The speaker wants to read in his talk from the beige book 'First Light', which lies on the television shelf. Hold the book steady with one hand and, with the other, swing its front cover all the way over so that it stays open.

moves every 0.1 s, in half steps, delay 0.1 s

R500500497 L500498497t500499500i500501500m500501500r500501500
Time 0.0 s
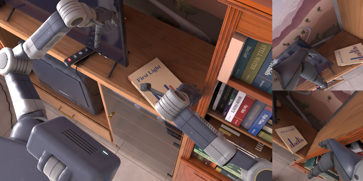C561 R529750372500600500555500584096t515488623i521606624m504606625r487607622l472604602e574717301 L466730434500600500445500416096t515512623i521394624m504394625r487393622l472396602e390726401

R487510499503500497500 L501512484500502500500t500491501i500509501m500509500r500509500l500507504
R469528500510502493500 L509532466499506501500t500489501i500513501m500512500r500512500l500509505
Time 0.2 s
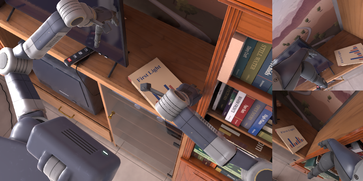C561 R529750372500600500555500584096t515488623i521606624m504606625r487607622l472604602e574717301 L466730434500600500445500416096t515511623i521396625m504394625r488394622l472396602e390726401

R452548503517506489500 L516554453499512504500t500490501i500512501m500512500r500512500l501509504
R441566508521506484500 L527572448497516506500t500494500i500505500m500505500r500505500l501504502
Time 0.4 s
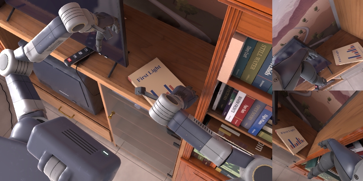C561 R525754373504600505556494583096t515488623i521606624m504606625r487607622l472604602e573717303 L467735430499600499443499418083t515503624i521406625m504404625r488403622l472403606e389728401

R438576514524506482500e456512583 L542582458497518506500t500498500i500499500m499500500r500504500l500503501e516542507
R441578517525506480500e443514593 L558584479496518504500t500489501i500505500m500502500l500502501e528538511
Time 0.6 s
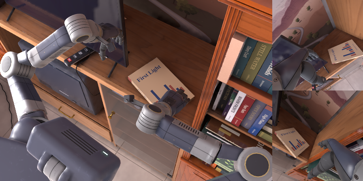C561 R519762374510599513557483580096t515488623i521606624m504606625r487607622l472604602e570716309 L471743424497600498437497422076t515499624i521409626m504407625r488407622l473405607e390733402

R448580521525506480500e426494590 L566582499494518506500t500498500i500502500m500503500l500501500e541536510
R456582524525506480500e409480588 L574576514494518506500t500490500i500504500r500501500l500501500e554532511
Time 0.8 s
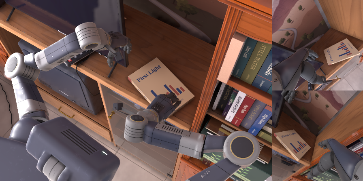C561 R512771377518596522557471577096t515488623i521606624m504606625r487607622l472604602e564718320 L478753423495600497432494427071t515495625i521410626m504407625r488408622l472407608e393737403

R463582525527506482500e394488586 L576570523497516506500t500503500i500499500m500501500e558526513
R465584524527506482500e385506580 L576570526497516506500t500503500e561524507
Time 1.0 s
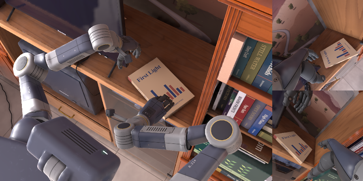C561 R508780380526591531556459572096t515488623i521606624m504606625r487607622l472604602e553716330 L486761426492600495427490432067t515492625i521411626m504409625r488409622l473410609e399741404

R465584524527506482500e375530573 L575570524496518504500e562524506
R465584524527506482500e390564559 L574572523496518504500
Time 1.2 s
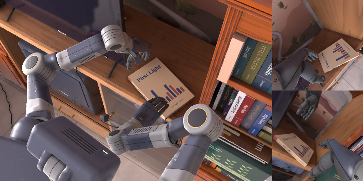C561 R504790384533586540554448566096t515488623i521606624m504606625r487607622l472604602e540716339 L494770429489599494423487437070t515495625i521410626m504409625r488409622l473411609e406743406

R462584524527504482500 L575574521496518504500
R460586523527504482500 L575576518497518506500
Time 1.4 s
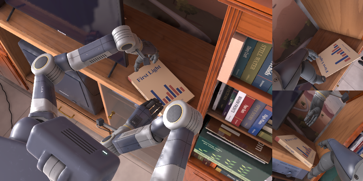C561 R500799387540578548552438559096t515488623i521606624m504606625r487607622l472604602e527723346 L502778432486599492419484443071t515496625i521410626m504409625r488409622l473411609e413746406

R462586521527504482500 L576574517497518506500
R463586523525506483500 L576574517496518504500
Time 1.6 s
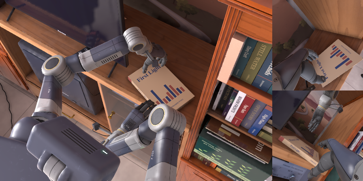C561 R496808391546570555548428551096t515488623i521606624m504606625r487607622l472604602e516735349 L511787434483598492416481449071t515496625i521410626m504409625r488409622l473411609e421748406

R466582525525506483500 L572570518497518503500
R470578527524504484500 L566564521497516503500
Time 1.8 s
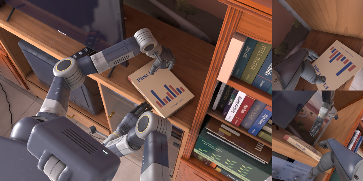C561 R492818394552561560544421542096t515488623i521606624m504606625r487607622l472604602e505747349 L519795436480598491413478456071t515496625i521410626m504409625r488409622l473411609e431750405

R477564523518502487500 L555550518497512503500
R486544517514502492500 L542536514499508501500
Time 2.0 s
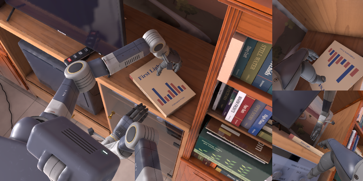C561 R489826397556552565539415535096t515488623i521606624m504606625r487607622l472604602e496759345 L526802439478597490411476461071t515496625i521410626m504409625r488409622l473411609e441751402

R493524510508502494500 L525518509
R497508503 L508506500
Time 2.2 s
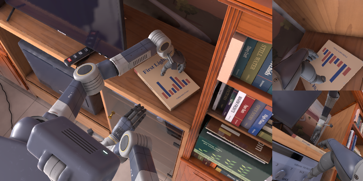C561 R488830399558547567537412530096t515488623i521606624m504606625r487607622l472604602e490767341 L530806440477597490410475464071t515496625i521410626m504409625r488409622l473411609e449751399

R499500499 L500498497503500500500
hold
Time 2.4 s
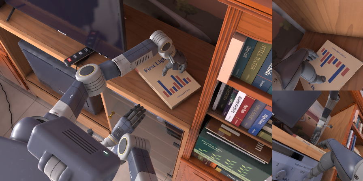C561 R488830399559546567536412530096t515488623i521606624m504606625r487607622l472604602e489769339 L530806441477597491410476464071t515496625i521410626m504409625r488409622l473411609e451751398

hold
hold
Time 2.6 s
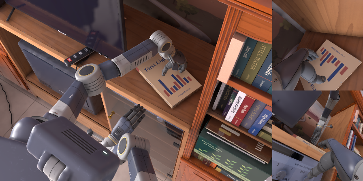C561 R487830399558546567536412530096t515488623i521606624m504606625r487607622l472604602e489769339 L530806441477597491410476464071t515496625i521410626m504409625r488409622l473411609e451751398

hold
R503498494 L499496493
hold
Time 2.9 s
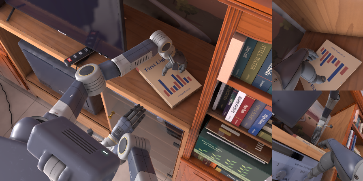C561 R488830399558546567536412530096t515488623i521606624m504606625r487607622l472604602e489769339 L530806441477597491410476464071t515496625i521410626m504409625r488409622l473411609e451751398

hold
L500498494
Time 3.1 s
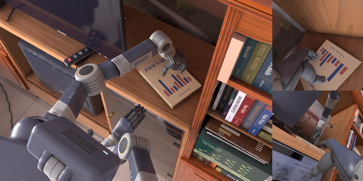C561 R488830399558547567536412530096t515488623i521606624m504606625r487607622l472604602e489769339 L530806440477597491410476464071t515496625i521410626m504409625r488409622l473411609e450751398

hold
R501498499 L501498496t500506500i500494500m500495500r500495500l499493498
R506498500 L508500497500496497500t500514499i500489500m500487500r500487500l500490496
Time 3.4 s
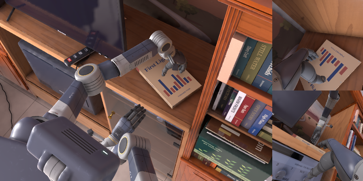C561 R488830399558546567536412530096t515488623i521606624m504606625r487607622l472604602e489769339 L530806440477597491410476464071t515496625i521410626m504409625r488409622l473411609e450751398

R510498504500500503500 L517502500501490496500t500515498i500485498m500485500l499486494
R517500509499500504500 L524506501503484497500r500492500
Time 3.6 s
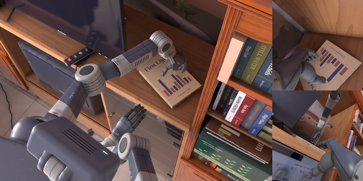C561 R488830399558547567536412530096t515488623i521606624m504606625r487607622l472604602e489769340 L531806440478597491410476463084t515503625i521404626m504404626r488403622l473407608e451751398

R521500510497502503500 L531506503503482497500i500495499r500495500l499493496
R521500510 L533506501503482494500
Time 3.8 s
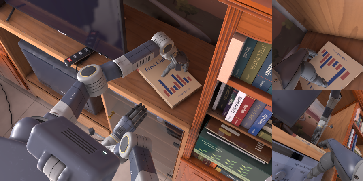C561 R490830400558548566538412530096t515488623i521606624m504606625r487607622l472604602e491768340 L534807441480597490412478457096t515511623i521395624m504394625r488396622l472399604e453750397

R520500511499500501500 L528504500503482494500
R520500511497500503500 L520502500503486497500
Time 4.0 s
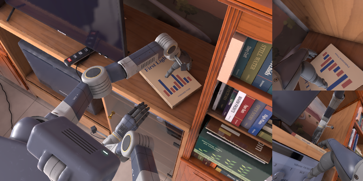C561 R492831402558549565538413531096t515488623i521606624m504606625r487607622l472604602e492767341 L538808442482598490415480451096t515512623i521394624m504393625r487393622l472398603e457750395

R520502511497502503500 L513502499503490497500
R520502511499502501500 L504512496
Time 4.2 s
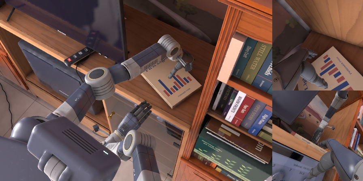C561 R494831404557550565539414532096t515488623i521606624m504606625r487607622l472604602e494767342 L540808442484598489418481446096t515512623i521394624m504393625r487393622l473398604e460749393

R520502511499502501500 L499524496
R520502511497502503500 L496528496
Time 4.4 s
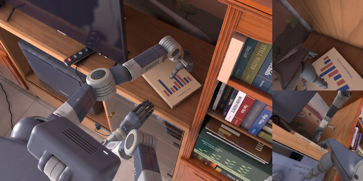C561 R497831405558551564540414532096t515488623i521606624m504606625r487607622l472604602e495767342 L541810442485598490419482444096t515512623i521394624m504393625r487393622l473398604e461750392

R520502511 L493528493
R517502511499500501500 L493522490
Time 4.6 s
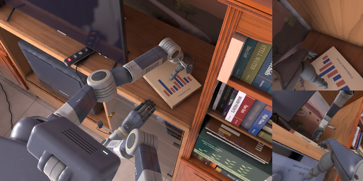C561 R499832407558552563541415533096t515488623i521606624m504606625r487607622l472604602e496766342 L541813442485598490419482444096t515512623i521394624m504393625r487393622l473398604e461751391

R514502509499500501500 L493514490
R511500506499502501500 L490508490e493500507
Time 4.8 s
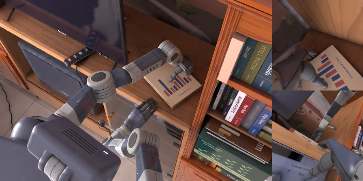C561 R501832408557553563542415533096t515488623i521606624m504606625r487607622l472604602e497766342 L540816442485598490419482444096t515512623i521394624m504393625r487393622l473398604e460753392

R510500504499502501500 L487500490
R507502501 L486496489
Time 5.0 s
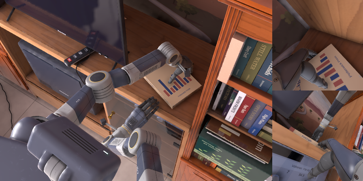C561 R502833409558554562542416534096t515488623i521606624m504606625r487607622l472604602e498766342 L540817441485598490419482444096t515512623i521394624m504393625r487393622l473398604e459753393

R507502501 L484498487
R504500501 L482498484i500503501m500501500
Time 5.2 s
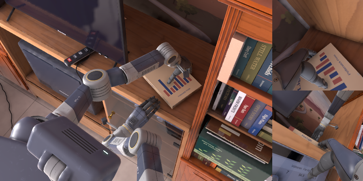C561 R503833410557554561543416534096t515488623i521606624m504606625r487607622l472604602e498766342 L538817441485598490419482444096t515512623i521392623m504393625r487393622l473398604e456754394

R501498499 L479500482
R500498497 L479500482i500505502
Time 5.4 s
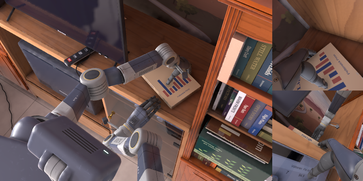C561 R504833410557554561543416534096t515488623i521606624m504606625r487607622l472604602e498766342 L537817439486598490419482444096t515512623i521391623m504392625r488393622l473398604e452755396

L482498484i500506502m500503500r500501500
L486498489
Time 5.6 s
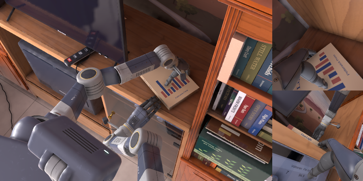C561 R504833410557554561543416534096t515488623i521606624m504606625r487607622l472604602e498766342 L535817438486598490419483444096t515513623i521391623m504392625r488392622l473398604e449756397

L489500492i499507502m500504500r500502500
Li499508503m500505501
